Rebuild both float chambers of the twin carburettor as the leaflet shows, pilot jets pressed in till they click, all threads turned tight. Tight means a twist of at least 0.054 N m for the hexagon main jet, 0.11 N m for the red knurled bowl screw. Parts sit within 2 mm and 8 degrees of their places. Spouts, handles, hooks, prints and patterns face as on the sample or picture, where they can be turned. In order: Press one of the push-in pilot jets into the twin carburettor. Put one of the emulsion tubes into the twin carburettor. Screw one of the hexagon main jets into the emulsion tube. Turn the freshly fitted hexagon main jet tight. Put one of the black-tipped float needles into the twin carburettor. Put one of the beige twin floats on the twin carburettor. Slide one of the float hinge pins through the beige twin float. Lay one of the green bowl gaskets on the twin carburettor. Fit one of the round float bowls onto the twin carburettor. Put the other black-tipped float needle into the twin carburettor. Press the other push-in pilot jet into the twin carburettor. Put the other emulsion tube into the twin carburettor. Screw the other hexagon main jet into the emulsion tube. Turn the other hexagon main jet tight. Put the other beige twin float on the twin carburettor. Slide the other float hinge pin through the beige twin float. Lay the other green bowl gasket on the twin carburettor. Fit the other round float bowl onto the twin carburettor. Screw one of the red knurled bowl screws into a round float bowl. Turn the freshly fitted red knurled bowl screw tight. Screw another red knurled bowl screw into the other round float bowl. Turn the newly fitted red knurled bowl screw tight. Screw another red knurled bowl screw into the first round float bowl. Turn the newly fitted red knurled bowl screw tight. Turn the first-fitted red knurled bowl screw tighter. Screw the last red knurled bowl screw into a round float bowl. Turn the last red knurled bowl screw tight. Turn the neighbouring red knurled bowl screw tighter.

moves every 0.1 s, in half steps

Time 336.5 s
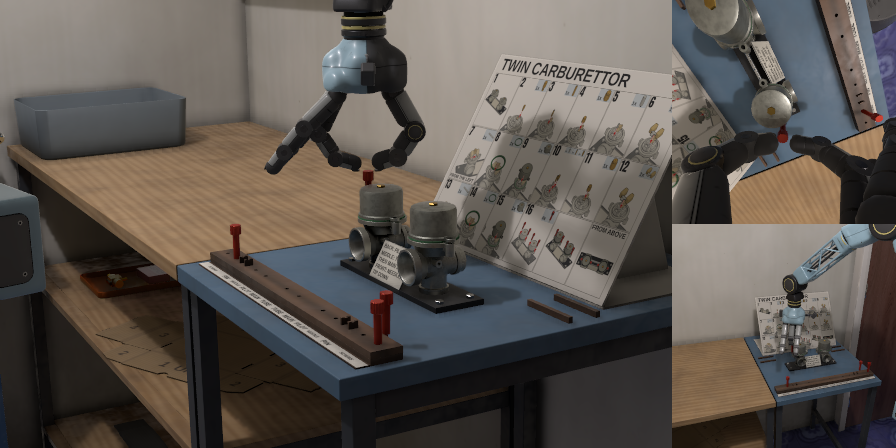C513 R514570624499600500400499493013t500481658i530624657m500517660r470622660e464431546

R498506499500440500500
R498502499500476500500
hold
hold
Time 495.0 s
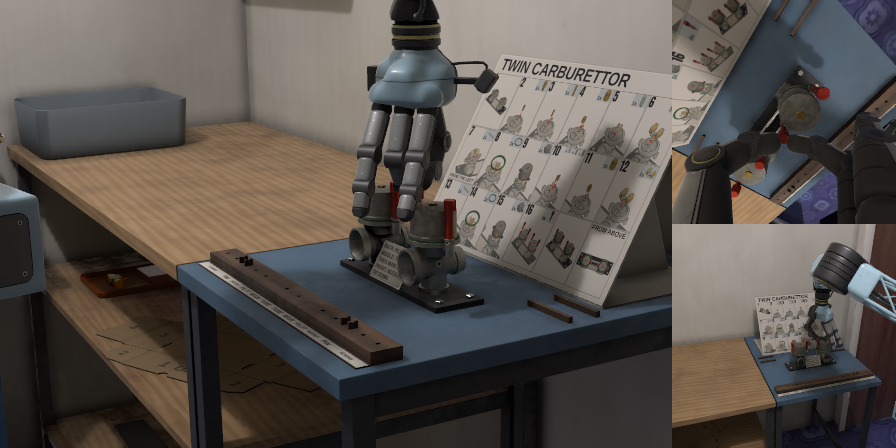C513 R529571594500600500453500412006t500484659i530602674m500514661r470597676e421461585

R500500500500494500500t500499500i500499500m500499500
R500498500500472500500i500496502m500501500
R500496500500438500500t500499500i500499501e511478487
R500494500500414500500t500498500m500502500
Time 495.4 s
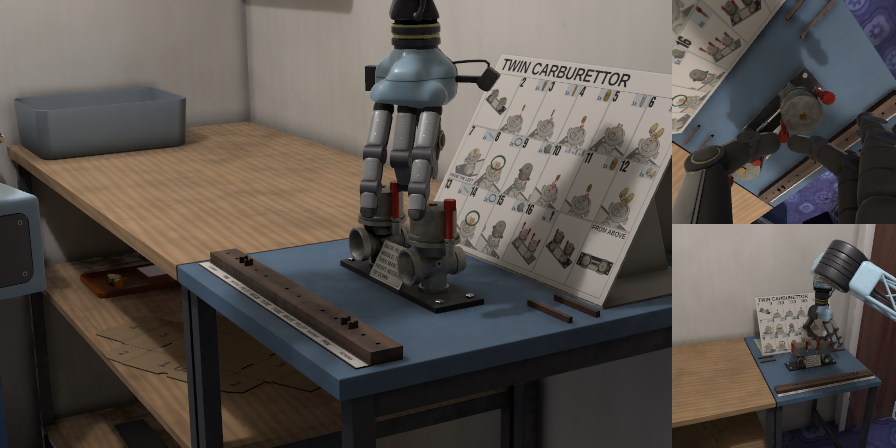C513 R529571595499600500472500404008t500483659i530602674m500514661r470597676e422459584

R500496500500406500500i500503499m500502500r500503498
R500496500500404500500t500497500i500510493m500503500r500514492e518464478
R503498499500404500500t500498499i500508494m500502499r500517490
R500500500500404500500t500499499i500514490r500516490e518468476
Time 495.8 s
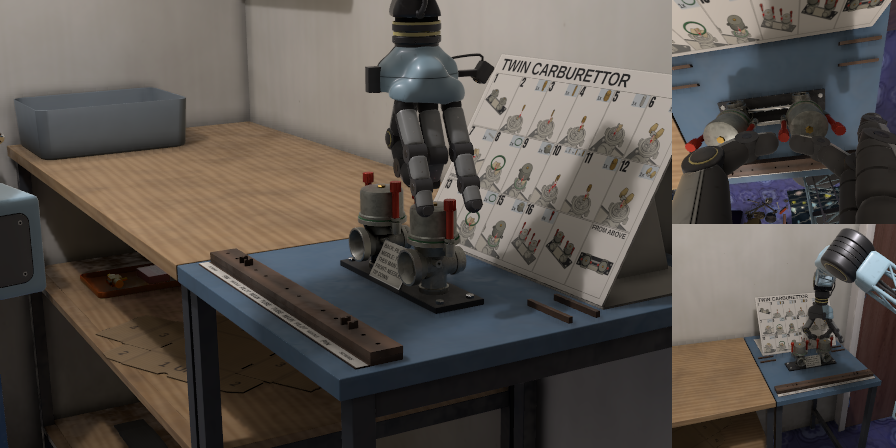C513 R529570595499600500529500404012t500481659i530606671m500516661r470605672e425452580

R500500500500404500500i500511492r500513490
R500500500500402500500r500510491e521468473
R502498501502402501500i500510492r500508493
R502498501502404501500i500505495e524468472
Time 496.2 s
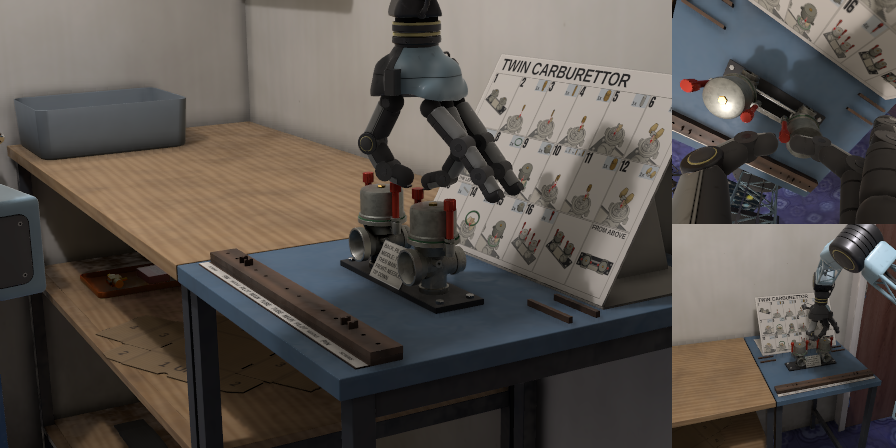C513 R529570595499600500583500444013t500481658i530617663m500517660r470621660e430445574

R501498498500404500500i500505496
R500500500501402498500i500505496
R500500500501400498500i500505496e525470468
R503498499500400500500i500504496
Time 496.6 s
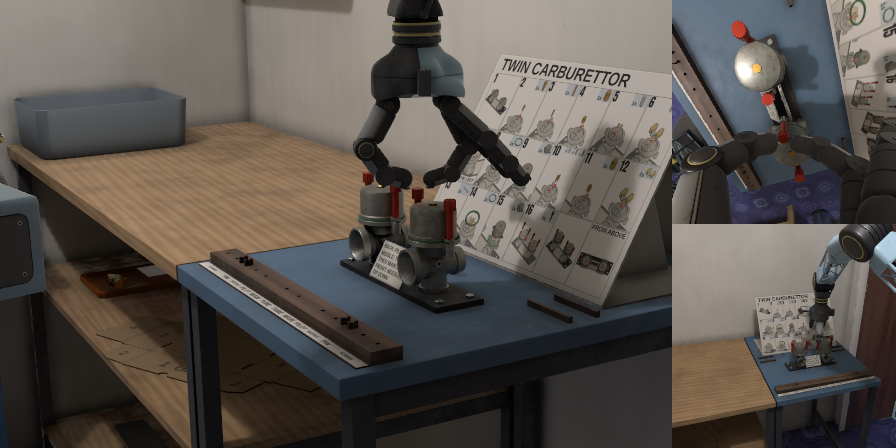C513 R529570595500600500599500517013t500481658i530623658m500517660r470624657e435438568

R500500500500400500500
R500502500500400500500i500502498e531476468
R501506498500400500500i500504496
R499506502500418500500
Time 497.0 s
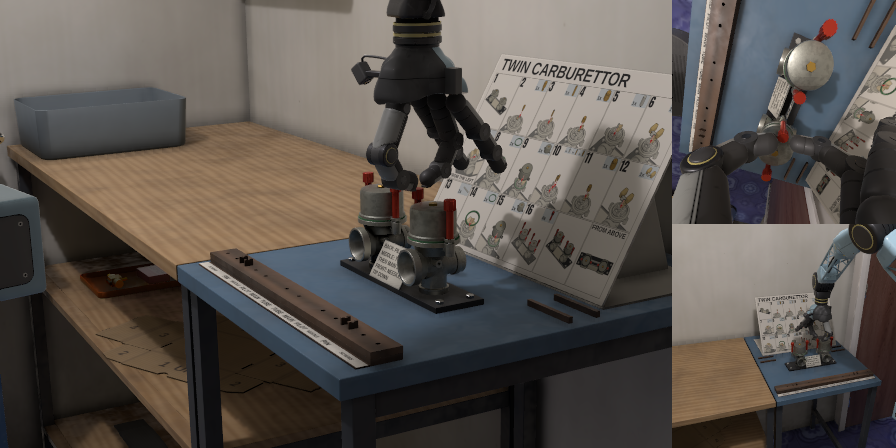C513 R529571595499600500564501577013t500481658i530622660m500517660r470624657e441434561

R499504502500454500500
R500500500
hold
hold
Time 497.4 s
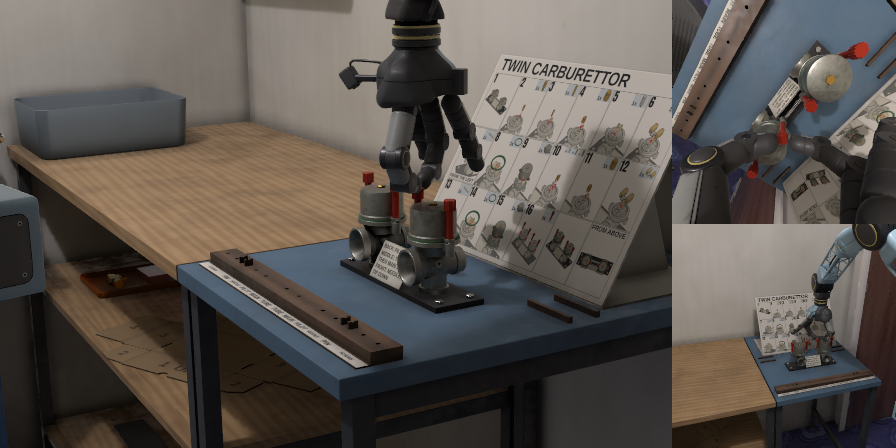C513 R529571596499600500547500588013t500481658i530622659m500517660r470624657e443432559

hold
hold
R500500500500502500500t500503500i500503497m500497500
R501500498500508500500t500505500m500495500
R501500498500520500500e491506510
